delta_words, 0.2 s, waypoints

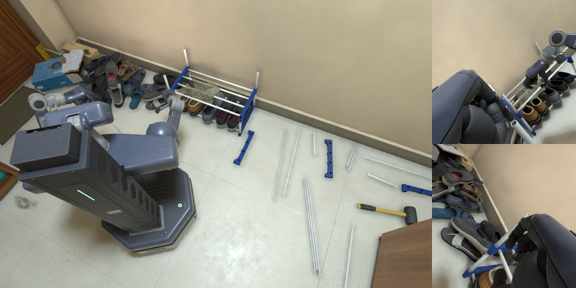R -360 1212 963, -17 94 30, -44 -34 83, 18, tips 17 23 107, 17 70 108, 6 43 74, -10 41 66, -21 39 60. L -665 983 788, 40 89 19, -70 44 -56, 0, tips 21 -44 80, 18 -46 124, 6 -44 75, -10 -40 67, -22 -38 60. Base. Camera 1586, -5 88 48, 100 5 0

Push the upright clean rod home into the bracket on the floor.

R down 1 open 1t500501500i500500500m500500499r500500499l500500500 L right 6 down 9 away 13 tipaway 0t500500500i500499501m500500500r500501500l500500501
